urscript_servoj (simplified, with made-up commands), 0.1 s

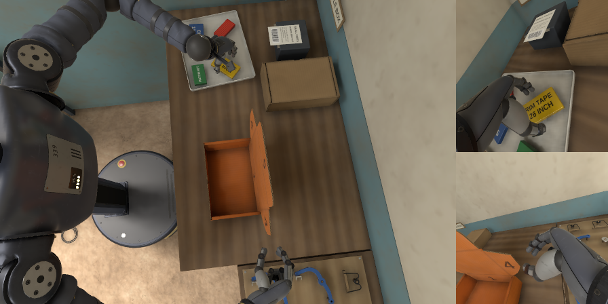R joints 21 41 1 104 73 -65 42, 578 -259 183, 13 81 -57, 99 -17 0, 22, tips 15 28 124, 23 65 125, 6 65 125, -10 40 66, -21 39 60. L joints 51 64 -64 108 34 -86 91, 528 392 38, 0 1 -100, -67 -74 -1, 72, tips 15 -4 124, 24 -91 125, 6 -91 126, -10 -40 66, -21 -39 60. Torso joints 674. Base. Camera 474 -149 902, 3 23 -97, 99 -12 0
right: servoj([0.3746, 0.7186, 0.0091, 1.8168, 1.2715, -1.1330, 0.7283])
right: rq_move(195)
right: set_thumb([0.015, 0.028, 0.124])
right: set_index([0.023, 0.065, 0.125])
right: set_middle([0.006, 0.065, 0.125])
right: set_ring([-0.010, 0.040, 0.066])
right: set_little([-0.021, 0.039, 0.060])
left: servoj([0.8931, 1.1123, -1.1152, 1.8880, 0.5979, -1.5084, 1.5934])
left: rq_move(63)
left: set_thumb([0.015, -0.004, 0.124])
left: set_index([0.024, -0.091, 0.125])
left: set_middle([0.006, -0.091, 0.126])
left: set_ring([-0.010, -0.040, 0.066])
left: set_little([-0.021, -0.039, 0.060])
set_torso([0.674])
set_base([0.000, 0.000, 0.0000])

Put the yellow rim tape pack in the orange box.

right: set_index([0.024, 0.065, 0.125])
right: set_ring([-0.011, 0.040, 0.066])
left: servoj([0.8685, 1.1024, -1.1238, 1.8702, 0.5734, -1.4819, 1.6079])
left: rq_move(59)
left: set_thumb([0.015, -0.003, 0.124])
left: set_index([0.023, -0.091, 0.125])
left: set_middle([0.006, -0.092, 0.125])
set_base([0.000, 0.000, -0.0003])
